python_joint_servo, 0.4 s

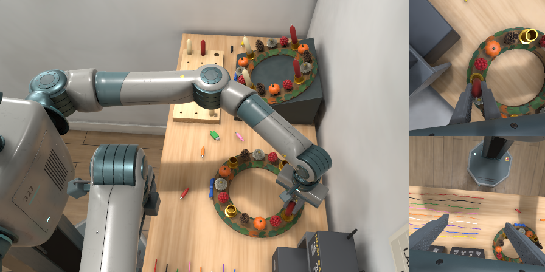R joints 115 30 -72 119 -56 104 -83, 413 -103 378, 0 0 -100, 0 100 0, 128. L joints 91 15 -95 57 -87 87 -78, 771 120 102, 0 0 -100, -87 49 0, 19. Torso joints 735. Base. Camera 578 -341 1091, -9 57 -82, 99 14 -1
right.servo_j([2.001, 0.521, -1.265, 2.078, -0.977, 1.810, -1.453])
right.gripper.move(0.128)
left.servo_j([1.596, 0.263, -1.649, 0.995, -1.518, 1.521, -1.356])
left.gripper.move(0.019)
torso.move(0.735)
base.move(0.000, 0.000, 0.000)

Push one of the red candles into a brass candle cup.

right.servo_j([2.000, 0.521, -1.266, 2.076, -0.978, 1.811, -1.455])
left.servo_j([1.587, 0.261, -1.653, 0.987, -1.521, 1.512, -1.362])
left.gripper.move(0.000)
